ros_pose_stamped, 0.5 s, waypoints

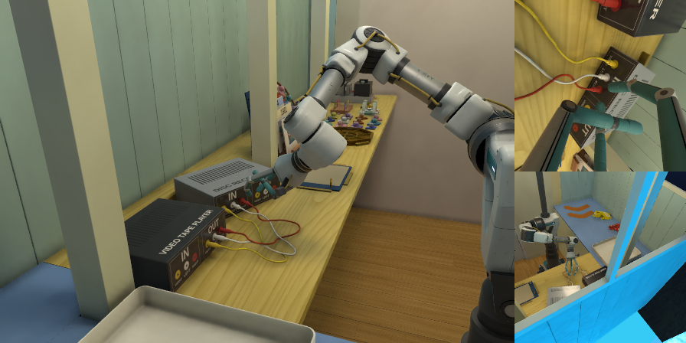R 614 -47 101, 69 -33 -64, 58 -28 77, 48, tips 0 52 156, 17 10 200, -17 10 199. Camera 237 888 553, 35 -87 -36, -93 -36 -3
pose: {position: {x: 0.6143, y: -0.0469, z: 0.1012}, orientation: {x: 0.767, y: 0.481, z: 0.229, w: 0.357}}
gripper: {position: 0.0480}
thumb: {thumb_x: 0.0000, thumb_y: 0.0518, thumb_z: 0.1559}
index: {index_x: 0.0172, index_y: 0.0099, index_z: 0.1996}
middle: {middle_x: -0.0170, middle_y: 0.0098, middle_z: 0.1994}

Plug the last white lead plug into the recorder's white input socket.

pose: {position: {x: 0.5913, y: -0.0364, z: 0.1165}, orientation: {x: 0.768, y: 0.481, z: 0.227, w: 0.357}}
gripper: {position: 0.0483}
thumb: {thumb_x: 0.0000, thumb_y: 0.0517, thumb_z: 0.1566}
index: {index_x: 0.0172, index_y: 0.0097, index_z: 0.1996}
middle: {middle_x: -0.0176, middle_y: 0.0095, middle_z: 0.1994}
